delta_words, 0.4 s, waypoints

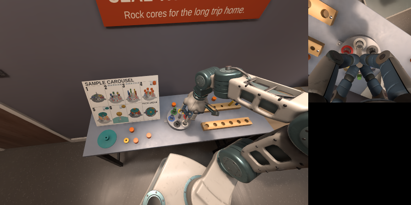R 198 554 311, 0 100 0, -99 0 14, 8, tips 0 -13 158, 13 0 158, 0 14 158, -14 0 157. Base. Head 31 55. Camera 714, 0 82 57, 100 0 0

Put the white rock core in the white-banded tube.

R left 2 down 23 near 1 close 8t500511494i484500491m500482490r515500492 B500500500
